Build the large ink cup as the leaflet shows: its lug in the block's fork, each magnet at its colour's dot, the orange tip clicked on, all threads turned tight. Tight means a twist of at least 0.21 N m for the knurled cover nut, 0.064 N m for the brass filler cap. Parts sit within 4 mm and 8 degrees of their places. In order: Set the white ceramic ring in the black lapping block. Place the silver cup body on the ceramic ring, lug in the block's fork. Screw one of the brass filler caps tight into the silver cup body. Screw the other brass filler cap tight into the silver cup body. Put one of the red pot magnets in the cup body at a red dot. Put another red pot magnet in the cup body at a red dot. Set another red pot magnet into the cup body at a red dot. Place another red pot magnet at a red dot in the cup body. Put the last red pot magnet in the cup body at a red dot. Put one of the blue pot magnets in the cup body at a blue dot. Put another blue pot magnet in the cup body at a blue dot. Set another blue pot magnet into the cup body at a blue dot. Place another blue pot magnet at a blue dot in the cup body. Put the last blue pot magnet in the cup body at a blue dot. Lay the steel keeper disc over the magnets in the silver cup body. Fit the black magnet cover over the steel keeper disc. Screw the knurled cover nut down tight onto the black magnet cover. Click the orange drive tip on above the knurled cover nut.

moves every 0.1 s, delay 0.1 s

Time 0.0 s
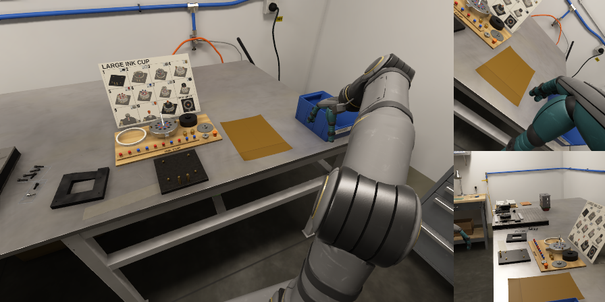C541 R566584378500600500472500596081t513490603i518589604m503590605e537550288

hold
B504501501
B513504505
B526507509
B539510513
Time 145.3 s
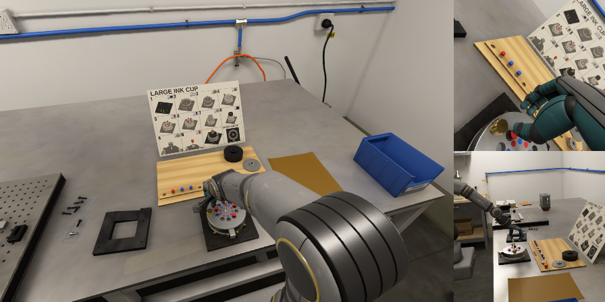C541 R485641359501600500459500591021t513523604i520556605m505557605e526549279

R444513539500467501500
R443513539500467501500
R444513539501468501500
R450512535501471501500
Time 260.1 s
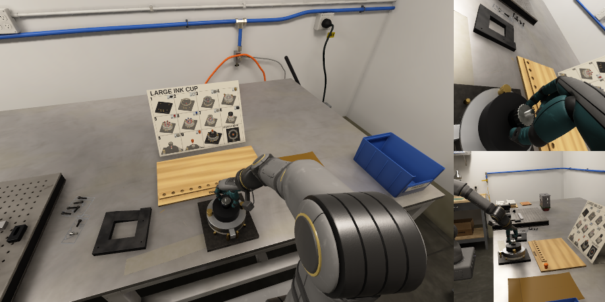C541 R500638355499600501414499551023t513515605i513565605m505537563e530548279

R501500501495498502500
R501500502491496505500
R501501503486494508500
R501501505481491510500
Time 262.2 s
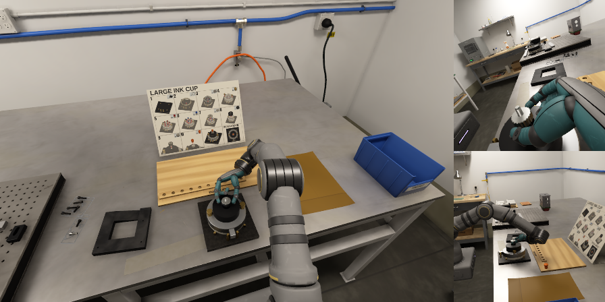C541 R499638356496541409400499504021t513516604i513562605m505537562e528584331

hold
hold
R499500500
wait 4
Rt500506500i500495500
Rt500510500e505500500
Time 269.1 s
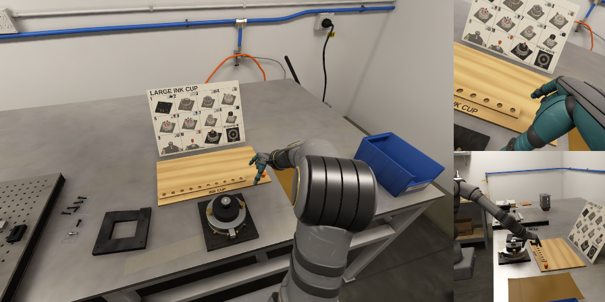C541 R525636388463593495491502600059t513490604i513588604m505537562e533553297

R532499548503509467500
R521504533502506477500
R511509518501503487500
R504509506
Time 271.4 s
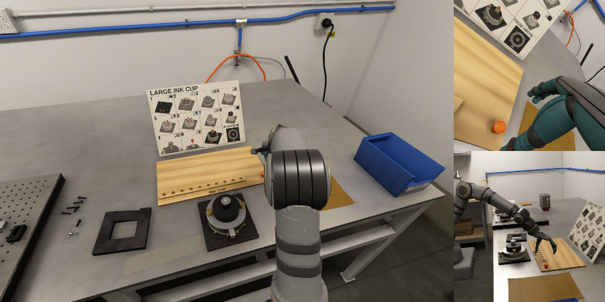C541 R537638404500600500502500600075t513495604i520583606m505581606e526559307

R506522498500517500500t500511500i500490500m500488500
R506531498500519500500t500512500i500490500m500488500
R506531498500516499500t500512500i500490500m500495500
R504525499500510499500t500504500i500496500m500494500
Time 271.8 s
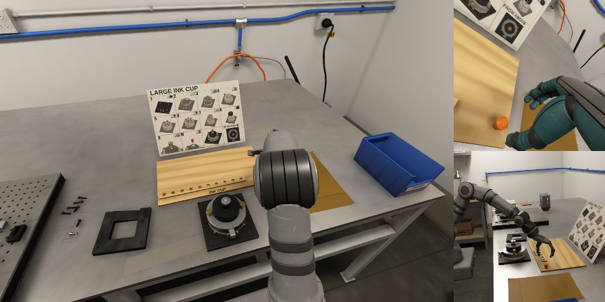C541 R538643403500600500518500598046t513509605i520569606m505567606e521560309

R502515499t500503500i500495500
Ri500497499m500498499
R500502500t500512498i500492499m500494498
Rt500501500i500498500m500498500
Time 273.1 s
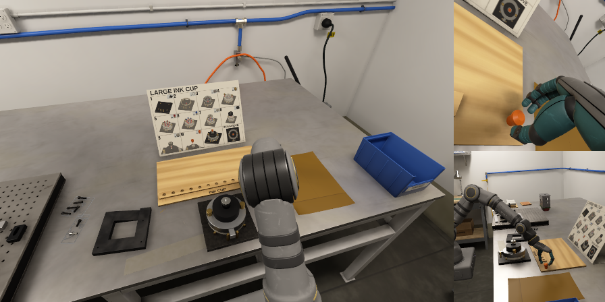C541 R537653404500600500526500596029t513519605i520560605m505560605e517565313

R500504500t500505500i500496500m500495500
Rt500504500i500496500m500495500
Rt499500500i500496501m500499500
Ri500496500
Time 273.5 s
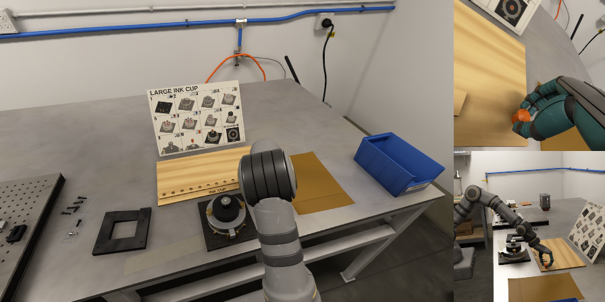C541 R537655404500600500526500596018t513524605i520556605m505555606e517565314

Rt500508498i500498499m500496498
Rt502519494i499495497m500491496
Rt503523492i499493497m500490496
Rt502520493m500490496
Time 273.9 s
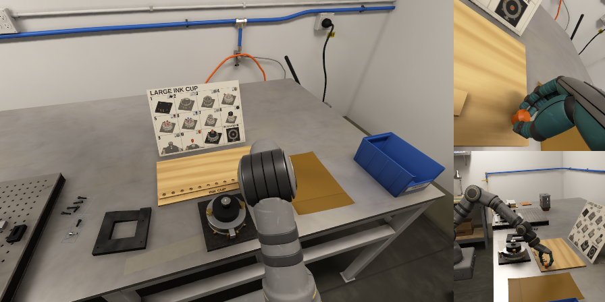C541 R537655404500600500526500596016t512525605i520554605m505554605e517565314

Ri499491498
R501496500
R501491500m499489496
R499480498
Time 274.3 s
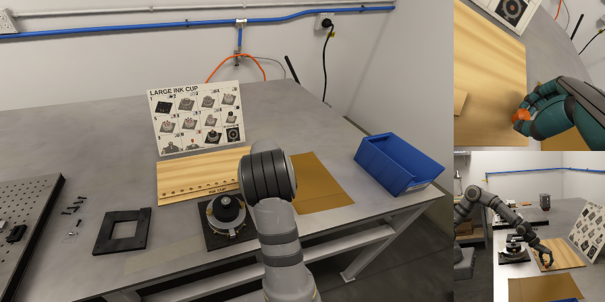C541 R537655404500600500526500596015t513527604i520554605m506554605e517565314

R495467494500501500500e491488483
R488460484500502500500e484483472
R477460471500504500500
R468467459500506500500t502521492i498491496m500489495
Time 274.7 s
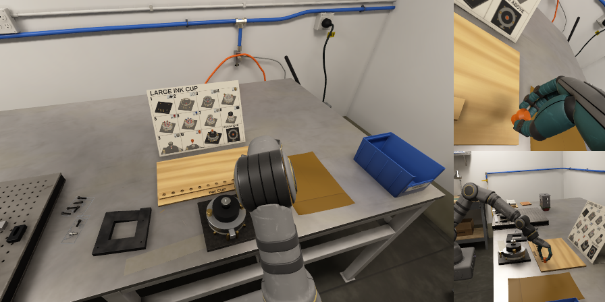C541 R535646401500600500527500596014t513527604i520553605m505553606e514562308

R461474451500508500500t502524490i498489496m500488494
R459478448500508500500t503526489i498488496m500486494
R459481448499508500500i498488496
R460482448499508500500
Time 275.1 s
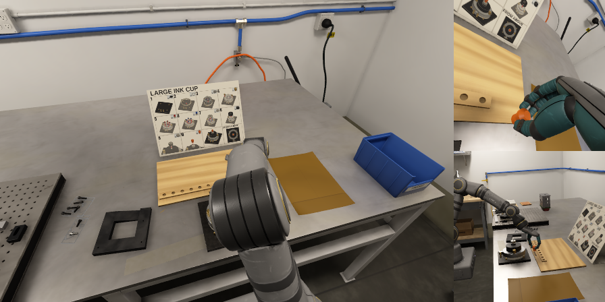C541 R523636386500600501535499594014t513527604i520553605m505553605e506555290

R459482447499508500500
R458481447499508500500
R462482451499508500500
R468485459500506500500
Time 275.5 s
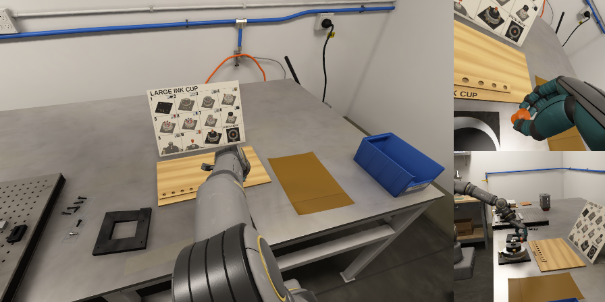C541 R508629367500600500543500590014t514527604i520553605m505553606e500555269

R478492472500504500500
R487499484499503500500
R494501493t501525489m500487494
R498501498t500518493i498492497m500491496
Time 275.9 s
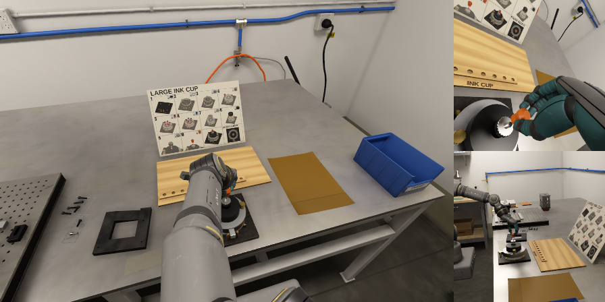C541 R499626356500600501549499587014t514527604i520553605m505553606e496560256

hold
hold
hold
hold
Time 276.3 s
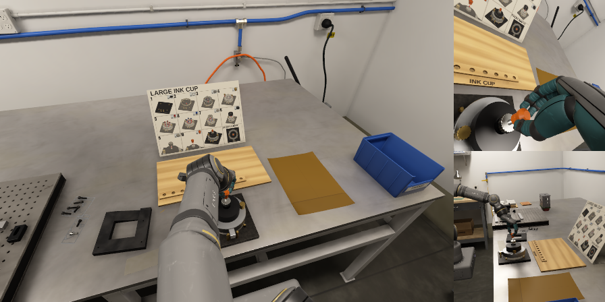C541 R499626355500600500549500587014t514527604i520554605m505553606e496560255

hold
R501500502
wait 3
R502503500
R503505499
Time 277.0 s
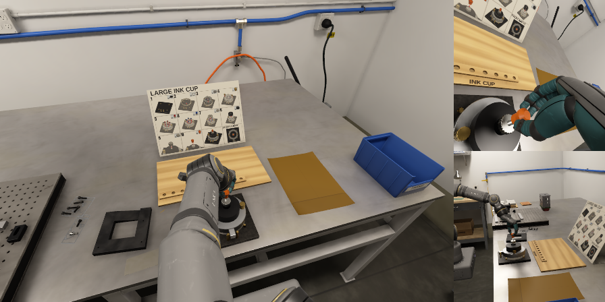C541 R499626355500600500549500587014t514527604i520554605m505553606e496560256

R502507500
R501507500
R501507501
R501507501
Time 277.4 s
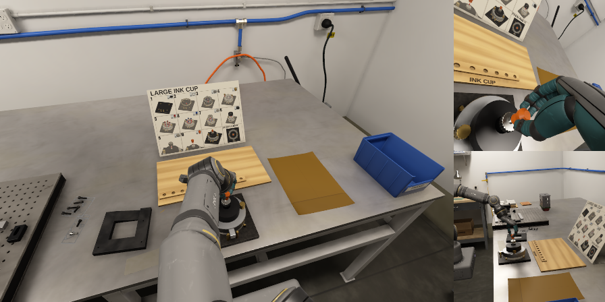C541 R499628355500600500549500587014t514527604i520554605m505553606e496560256

R501508501t501521492i498490497m499489495
R501509500t501523491i498489497m499488495
R501510500t502526489i498488496m500487494
R501510500
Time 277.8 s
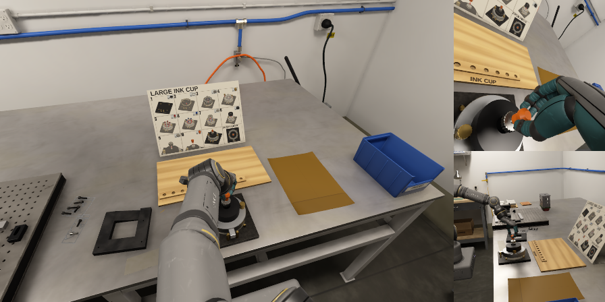C541 R499630355500600500549500587014t514527604i520553605m504553605e495560256

R501508501
hold
hold
R501504501
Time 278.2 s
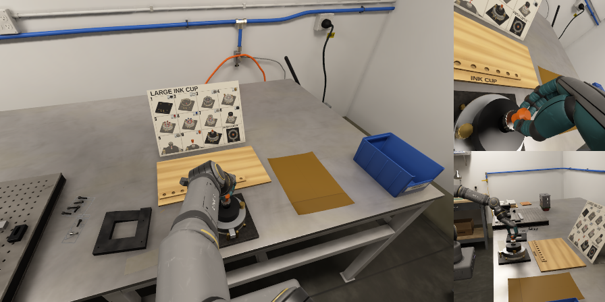C541 R499631355500600500549500587014t514527604i520553605m506553605e495561257

R501502501
R501500501
R501499501
R501498501
hold
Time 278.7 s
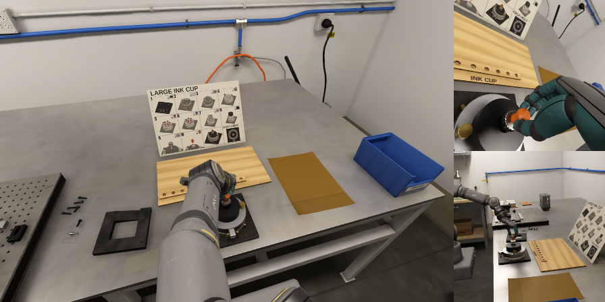C541 R499630355500600500550500587014t514526604i520553605m506553605e495560256

R501498500t499519493i499491497m499491497
Rt499520493
Rt500522491i499490496m499489495
R501498501t501525490i498488496m499487494
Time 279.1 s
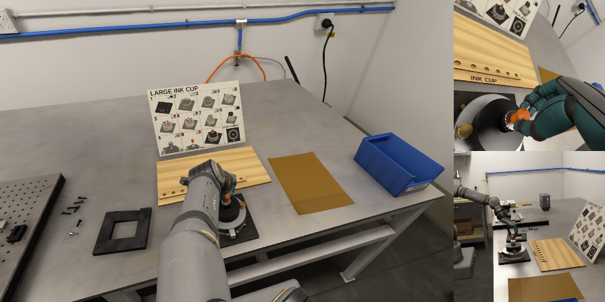C541 R499630355500600500549500587014t514526604i520554605m505553606e495560256

hold
Rt500519493i498491497m500490496
R501499501t500507498i499497499m500497499
R501500501t500499500i500501500m500501500
Rt500499500i500501500m500501500
Rt500498500i500502500m500502500
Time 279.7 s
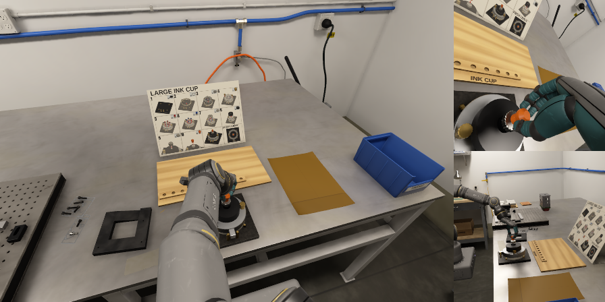C541 R499630355500600500549500587018t514525605i520555605m505555606e495560256

Rt500498500i500502500m500502500
R501499500t500494500i500506500m500506500
R501494500t499493500i500506500m500506499
R501487501i500504500
R505477502
R512469504
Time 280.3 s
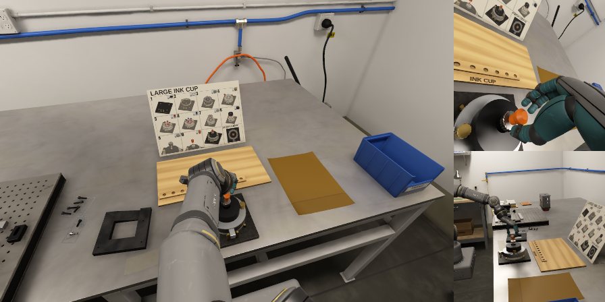C541 R499628355500600500549500587031t513518605i520562605m505561605e496560255

R529469507
R545474511e518489506
R557480513e520487511
R561482514e521487514
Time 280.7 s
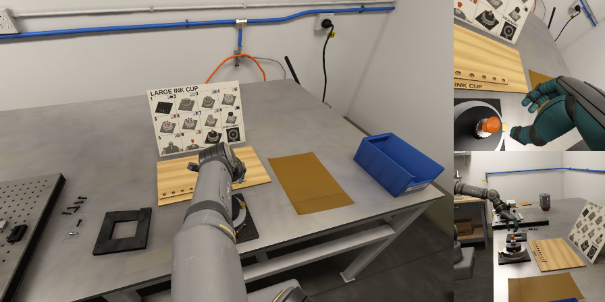C541 R507618357500600500549500587032t513517605i520562605m505562605e500558256

R557484513e518488514
R549487512e516490513
R537490509e512493510
R525494506
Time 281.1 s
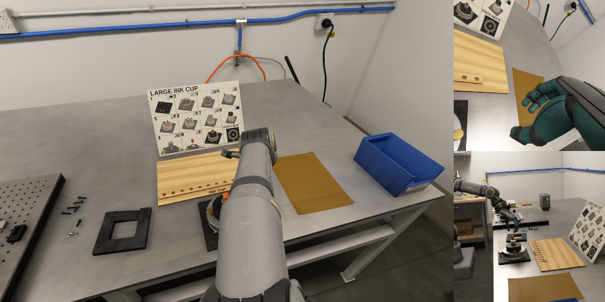C541 R527612361499600500549501587032t513517605i520562605m505562605e507554261

R513497503
hold
hold
hold
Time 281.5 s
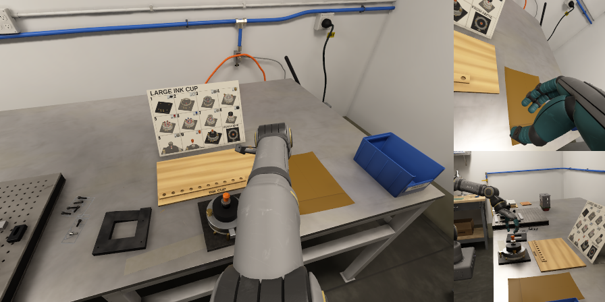C541 R533610363500600500549500587032t513517605i520562605m505562605e509552262

hold
hold
hold
hold
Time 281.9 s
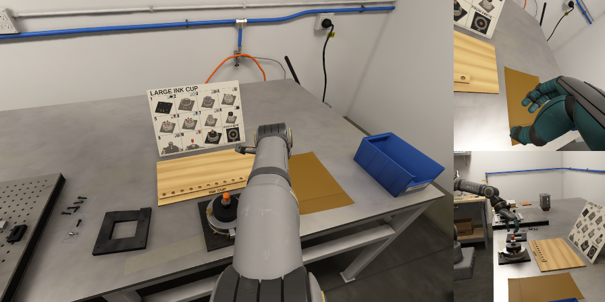C541 R533610363500600500549500587032t513517605i520562605m505562605e509552262

hold
hold
hold
hold
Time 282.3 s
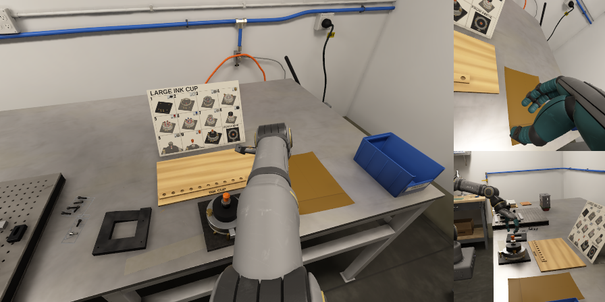C541 R533610363500600500549500587032t513517605i520562605m505562605e509552262

done
